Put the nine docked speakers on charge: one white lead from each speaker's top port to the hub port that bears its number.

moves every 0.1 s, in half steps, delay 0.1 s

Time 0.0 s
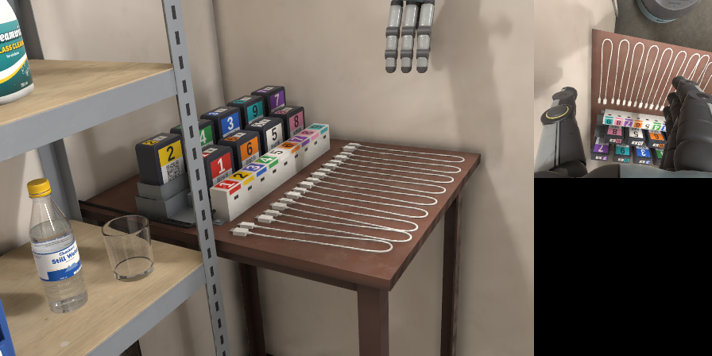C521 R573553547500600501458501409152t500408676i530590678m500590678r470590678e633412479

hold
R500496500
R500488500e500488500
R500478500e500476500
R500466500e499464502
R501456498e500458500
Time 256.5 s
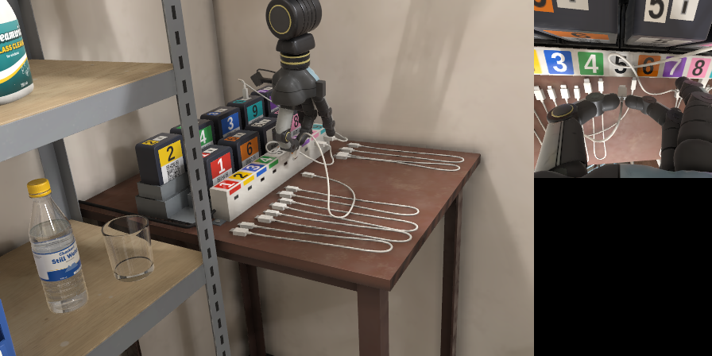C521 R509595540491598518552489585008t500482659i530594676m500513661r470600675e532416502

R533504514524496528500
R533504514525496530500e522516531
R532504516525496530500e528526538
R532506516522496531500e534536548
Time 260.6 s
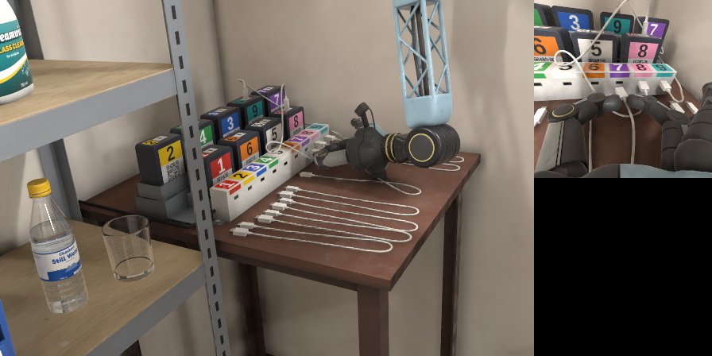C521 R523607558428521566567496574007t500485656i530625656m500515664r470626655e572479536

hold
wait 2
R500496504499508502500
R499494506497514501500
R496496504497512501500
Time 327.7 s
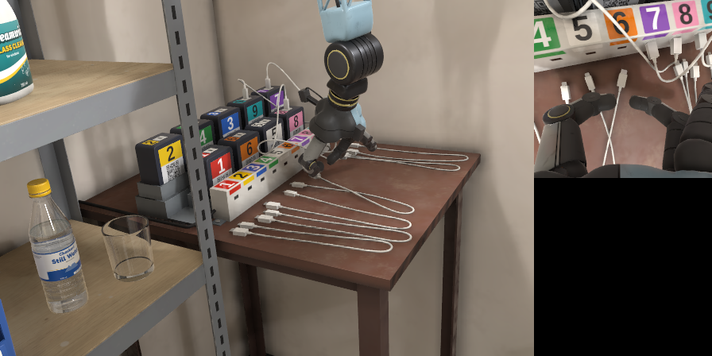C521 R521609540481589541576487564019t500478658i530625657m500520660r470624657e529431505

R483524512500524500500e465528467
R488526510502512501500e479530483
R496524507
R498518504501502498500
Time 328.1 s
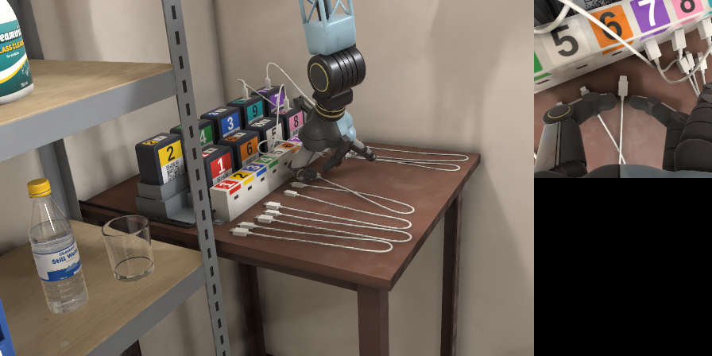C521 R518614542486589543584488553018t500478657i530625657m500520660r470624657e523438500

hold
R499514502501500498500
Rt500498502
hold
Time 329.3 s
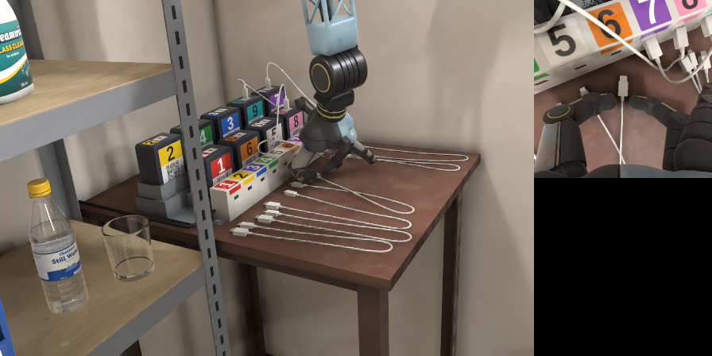C521 R519614542485589542585489552020t500477659i530625657m500520660r470624657e525437502

R513504493t500499500
R511512496t500502498
R504514500
R496510503
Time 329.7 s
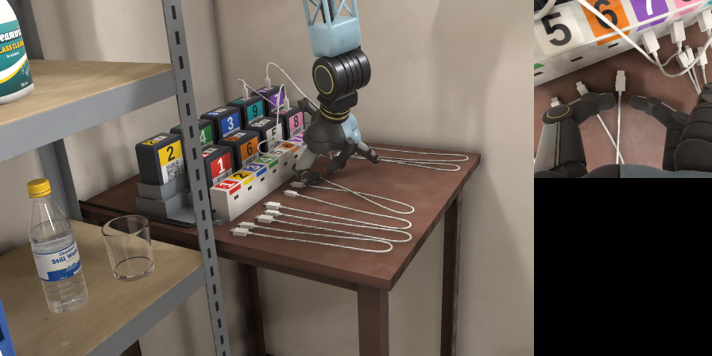C521 R521614541486589543584488552019t500477658i530625657m500520660r470624657e524438501

R490508506t500501500
R487506509
R487506509
R490506506
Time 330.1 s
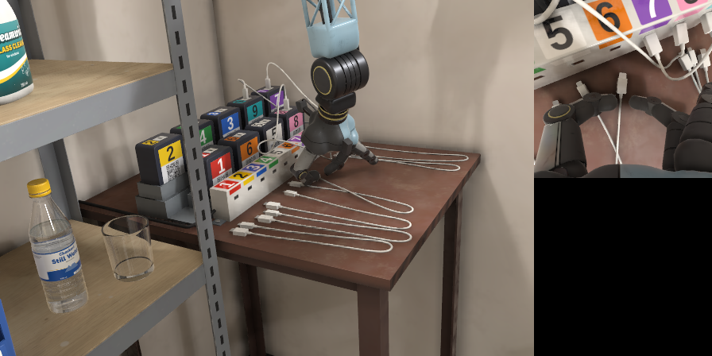C521 R519615542486589543584488553017t500479657i530625657m500520660r470624657e524438501

Rt500498502
Rt500497502
hold
Rt500496502
hold
Rt500496503
Rt500495503
hold
R494506504
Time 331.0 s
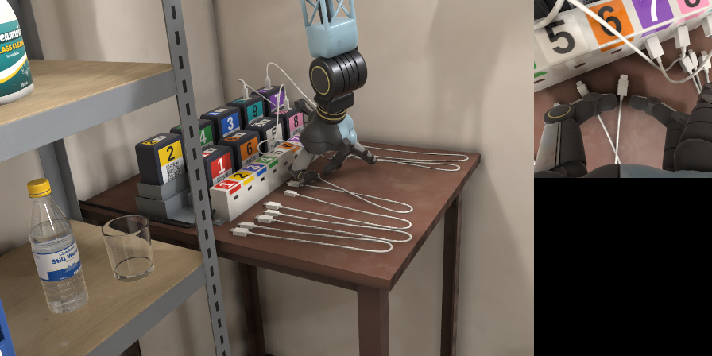C521 R519615542486589543584488553018t500479658i530625657m500520660r470624657e524438501

R491504504t500495502
hold
hold
R497504501
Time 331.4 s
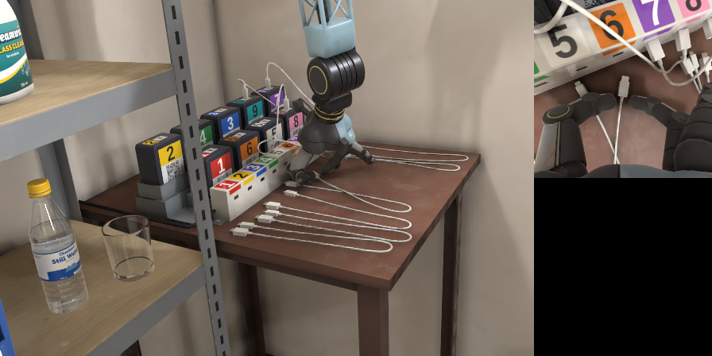C521 R518614542486589543584488553020t500477658i530625657m500520660r470624657e524438501

hold
hold
R497506501498504504500
R497508501496508507500
R501506503497508505500t500498501
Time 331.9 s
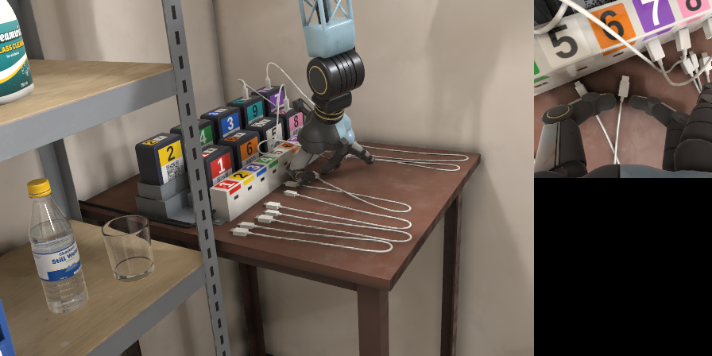C521 R517615542485589542585489552020t500476658i530625657m500520660r470624657e525438502

hold
Rt500499501
R500504500500500500500t500500501
hold
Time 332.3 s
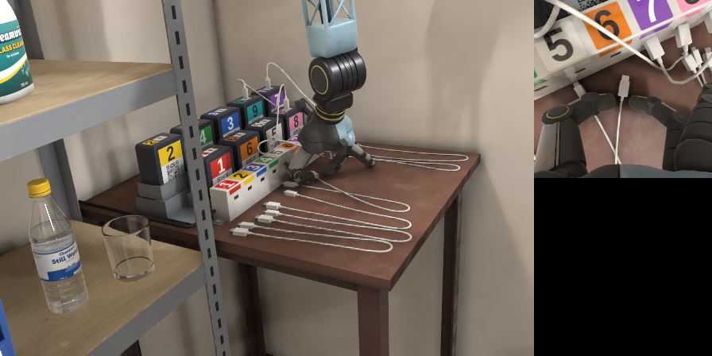C521 R517615542484590542587492549020t500476658i530625657m500520660r470624657e527438505

hold
R498502504
Rt500500501
R499502506
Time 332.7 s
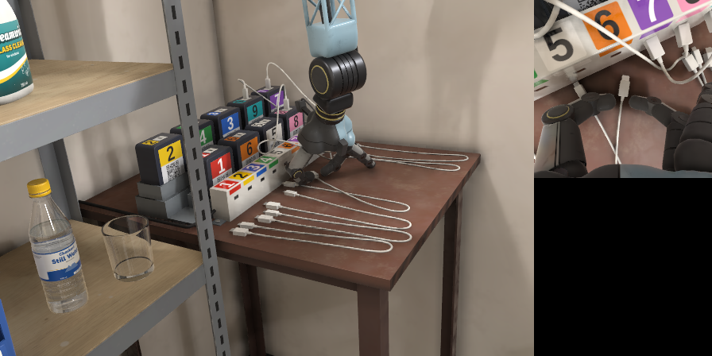C521 R517615542484590541587493549020t500477658i530625657m500520660r470624657e527438505

Rt500500501
Rt500501501
hold
hold
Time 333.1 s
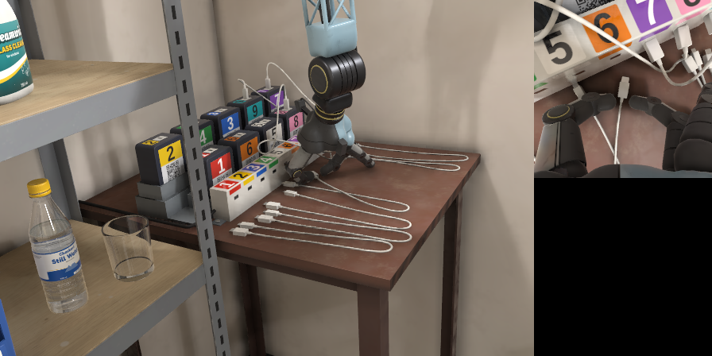C521 R517615543484590541587493549020t500477658i530625657m500520660r470624657e527438505

hold
R501504503
hold
R501502503
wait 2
Rt500503500m500497500
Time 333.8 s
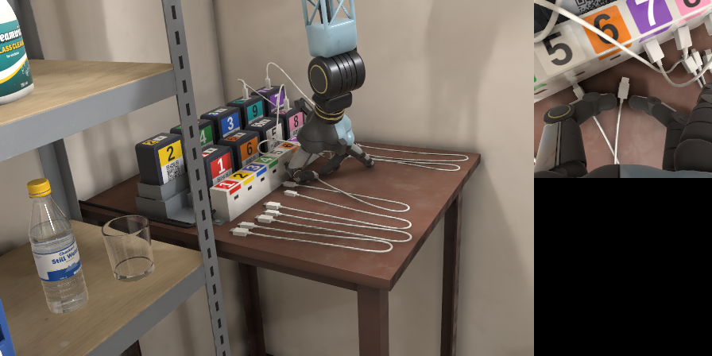C521 R517615543484590541587493549018t500478658i530625657m500519660r470624657e527438505

Rt500504500m500495500
Rt500504500m500495500
Rt500504500m500495500
Rt500503500m500495500
Rt500499500m500499500
Rt500501498i500498502m500495497r500498502
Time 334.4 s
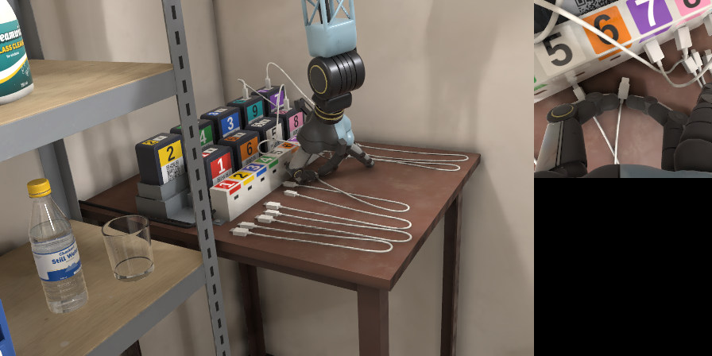C521 R517615543484590542587492549010t500482658i530625657m500514661r470624657e527438505

Ri500497503r500495504
R500502500t500503498i500496503m500494497r500494505
Rt500504499i500496503
Ri500497502m500494497r500494504
Rt500505498i500494505m500493497r500493505
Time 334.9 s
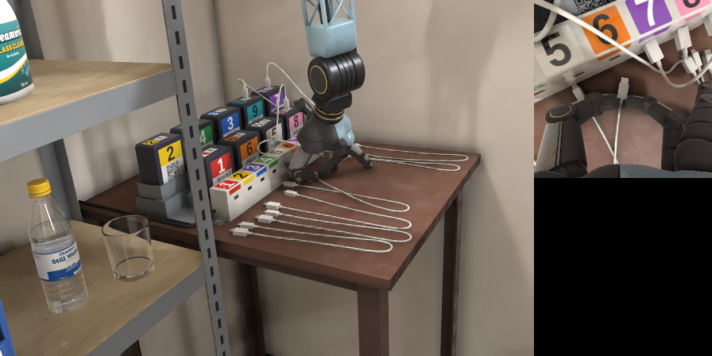C521 R517615544484590542587492549009t500481657i530620661m500514660r470621660e527439504

Rt500505498i500493505m500492497r500493505
hold
Rt500506497i500495503m500491495r500495504
Rt500507497i500497502m500490495r500494504
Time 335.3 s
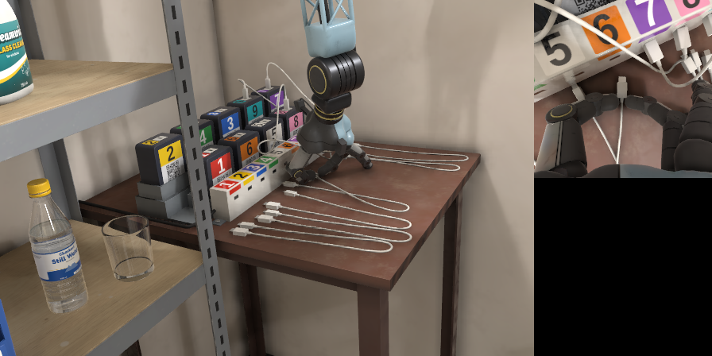C521 R517615544485590542587492549009t500482658i530613666m500513660r470618662e526438504

Rt500508496i500497502m500489494r500494505
Ri500507495r500507494
Ri500512491r500512490
Ri500512491m500488493
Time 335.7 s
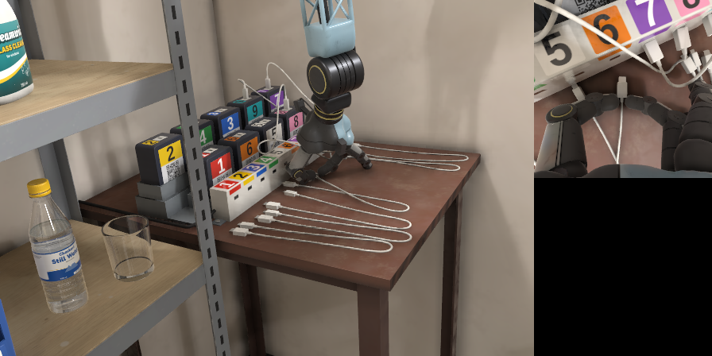C521 R517615543485590542587491549009t500482658i530614665m500514660r470620661e526439504

Ri500509493r500508493
Ri500505495r500500499
hold
Ri500501498r500501499
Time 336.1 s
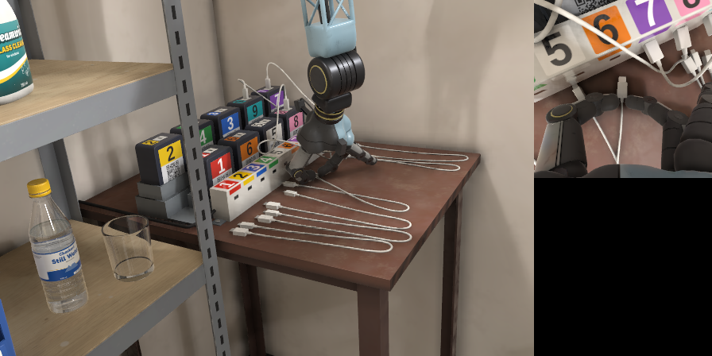C521 R517615543484590542587492549009t500482658i530625657m500514660r470627654e527438505

hold
hold
hold
R500492500
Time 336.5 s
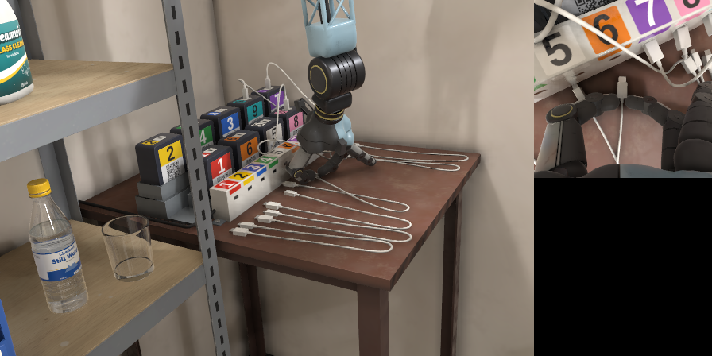C521 R517615543484590542587492549009t500482658i530622660m500514660r470629653e527438505

R500482500498498499500
R497470501493492492500
R497466501485486486500
R493466501481480479500
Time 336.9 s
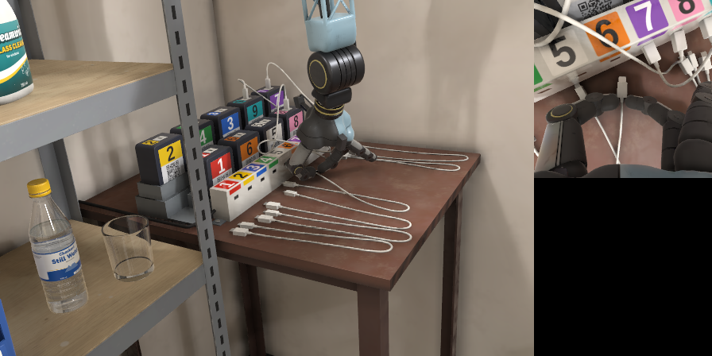C521 R517611543486591538585491553008t500482658i530622660m500514660r470630652e528432504

R495466502478478478500
R494468499476476477500
R492466498476476477500
R492468498477476475500
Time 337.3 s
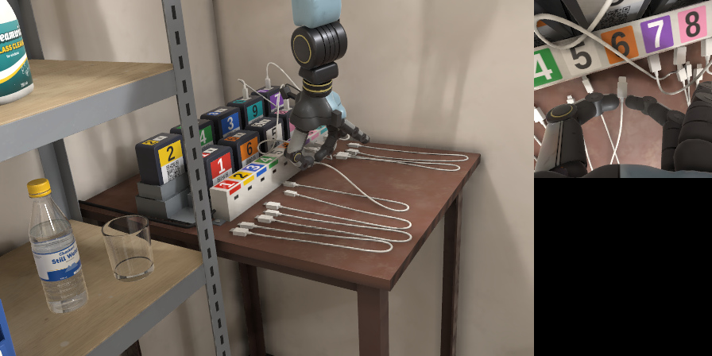C521 R516606543494597525575488565008t500482658i530622660m500514660r470630652e528426502

R487468500479478476500
R484472501478478476500
R481476506478478478500
R479484512480482481500
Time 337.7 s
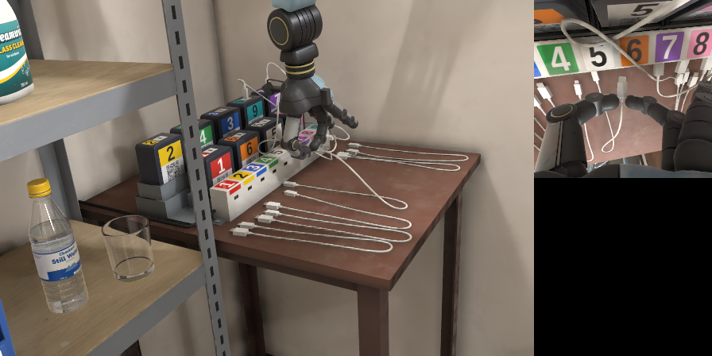C521 R514600542507599510562487578008t500482658i530622660m500514660r470630652e526423498

R475492514487486487500e498520508
R475492514493492496500
R478488513499496506500
R485490513501498512500
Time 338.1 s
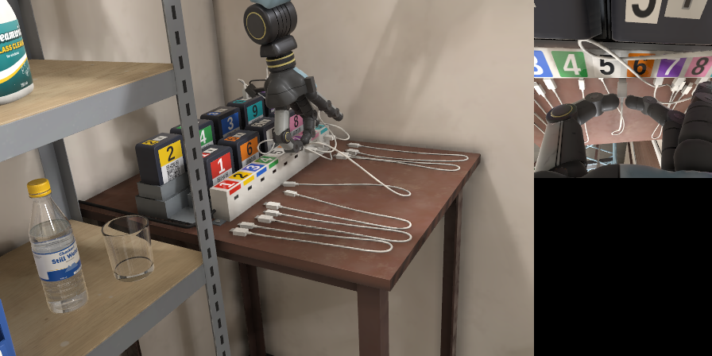C521 R509597545516599501552491585008t500482658i530622660m500513660r470630652e527425500

R486492511504500515500
R487494509504500513500
R490496506505500512500
R492500503
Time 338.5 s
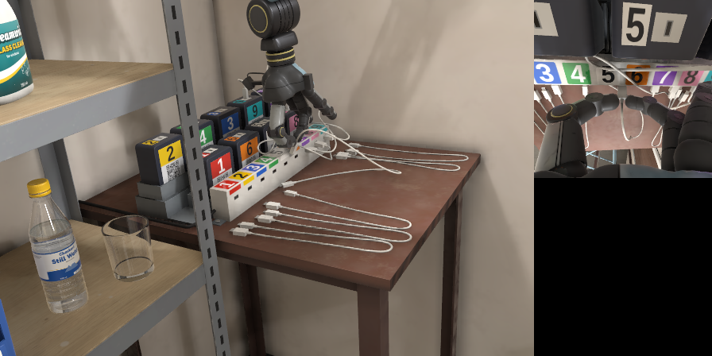C521 R507595547508600503552493585008t500482658i530622660m500513660r470630652e530423502

R500500500
R509500496503500504500
R521498490508498506500
R527498487515498514500
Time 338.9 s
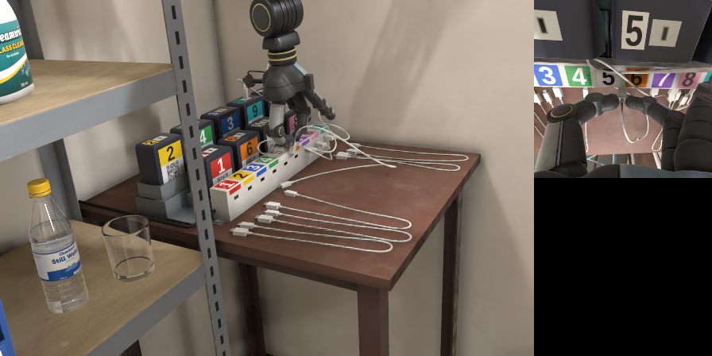C521 R507595547504600506552493585008t500482658i530622660m500513660r470630652e531421503

R527498487522498522500
R529500487526498529500
R528500489528496529500
R527502491527496531500
